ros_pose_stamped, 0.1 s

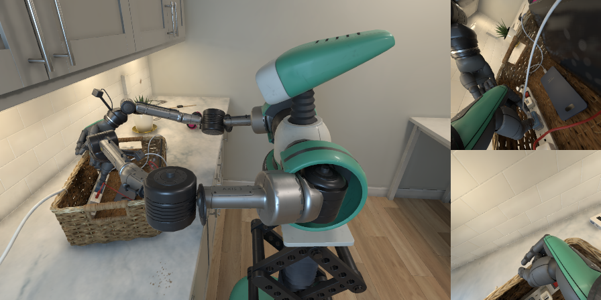R 746 -69 1086, 19 82 -54, 87 -39 -30, 0, tips 15 37 124, 16 56 126, 6 44 74, -10 40 66, -22 39 59. L 658 -22 1011, 37 9 -93, -27 96 -2, 2, tips 16 -35 124, 16 -59 125, 7 -45 62, -10 -43 56, -22 -42 51. Base. Camera 202 649 1494, 6 -88 -47, -100 -7 1
right_pose: {position: {x: 0.7463, y: -0.0688, z: 1.0862}, orientation: {x: -0.773, y: -0.415, z: -0.316, w: 0.362}}
right_gripper: {position: 0.0000}
right_thumb: {thumb_x: 0.0152, thumb_y: 0.0369, thumb_z: 0.1245}
right_index: {index_x: 0.0160, index_y: 0.0564, index_z: 0.1259}
right_middle: {middle_x: 0.0060, middle_y: 0.0437, middle_z: 0.0744}
right_ring: {ring_x: -0.0098, ring_y: 0.0400, ring_z: 0.0657}
right_little: {little_x: -0.0216, little_y: 0.0390, little_z: 0.0594}
left_pose: {position: {x: 0.6576, y: -0.0220, z: 1.0112}, orientation: {x: -0.134, y: 0.972, z: 0.018, w: 0.191}}
left_gripper: {position: 0.0021}
left_thumb: {thumb_x: 0.0156, thumb_y: -0.0348, thumb_z: 0.1238}
left_index: {index_x: 0.0158, index_y: -0.0587, index_z: 0.1247}
left_middle: {middle_x: 0.0069, middle_y: -0.0451, middle_z: 0.0624}
left_ring: {ring_x: -0.0100, ring_y: -0.0433, ring_z: 0.0555}
left_little: {little_x: -0.0218, little_y: -0.0418, little_z: 0.0510}
base: {forward: 0.0000, left: 0.0000, turn_left: 0.000}

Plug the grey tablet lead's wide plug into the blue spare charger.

right_pose: {position: {x: 0.7471, y: -0.0687, z: 1.0854}, orientation: {x: -0.773, y: -0.415, z: -0.316, w: 0.362}}
right_thumb: {thumb_x: 0.0154, thumb_y: 0.0368, thumb_z: 0.1245}
right_index: {index_x: 0.0166, index_y: 0.0566, index_z: 0.1253}
right_middle: {middle_x: 0.0060, middle_y: 0.0438, middle_z: 0.0746}
right_ring: {ring_x: -0.0099, ring_y: 0.0401, ring_z: 0.0656}
right_little: {little_x: -0.0214, little_y: 0.0390, little_z: 0.0593}
left_pose: {position: {x: 0.6613, y: -0.0212, z: 1.0082}, orientation: {x: -0.135, y: 0.975, z: 0.015, w: 0.174}}
left_gripper: {position: 0.0000}
left_thumb: {thumb_x: 0.0194, thumb_y: -0.0630, thumb_z: 0.1117}
left_index: {index_x: 0.0212, index_y: -0.0301, index_z: 0.1100}
left_ring: {ring_x: -0.0101, ring_y: -0.0436, ring_z: 0.0553}
left_little: {little_x: -0.0214, little_y: -0.0417, little_z: 0.0510}
